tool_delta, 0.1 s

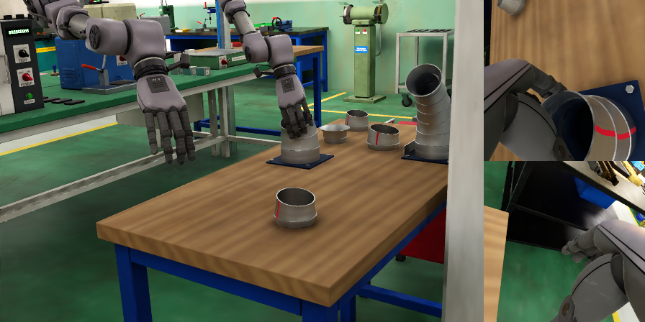R -138 270 1048, 0 100 0, 42 0 -91, 96, tips 15 -12 123, 26 105 124, 5 106 125, -16 106 122, -40 102 103. L 131 373 1654, 29 92 27, 7 -30 95, 96, tips 13 12 123, 26 -103 125, 5 -101 125, -15 -97 122, -38 -95 107. Base. Camera 485, -1 28 96, 100 5 0

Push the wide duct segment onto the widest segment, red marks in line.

R501499500 L500503500500499500488t501497500i500502500m500498500r500498500l500499499 B500500500
